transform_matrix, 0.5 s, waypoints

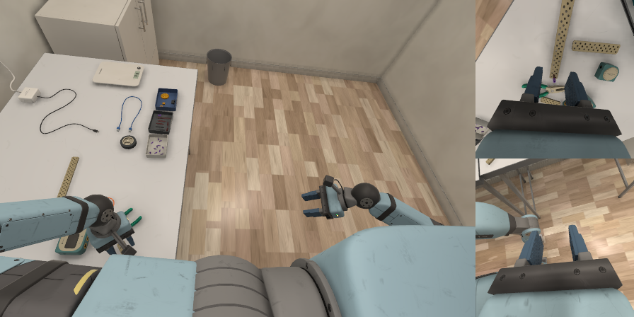R 375 -30 169, 7 77 -63, 100 -9 0, 46. L 253 537 118, -20 -14 -97, -59 81 0, 41. Camera 61 308 871, 56 -13 -82, -2 -99 14
right matrix: 0.052 0.996 0.067 0.375 0.627 -0.085 0.774 -0.030 0.777 0.002 -0.629 0.169; gripper: 0.046
left matrix: -0.781 -0.593 -0.196 0.253 -0.575 0.805 -0.144 0.537 0.243 0.000 -0.970 0.118; gripper: 0.041

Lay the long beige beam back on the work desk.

done
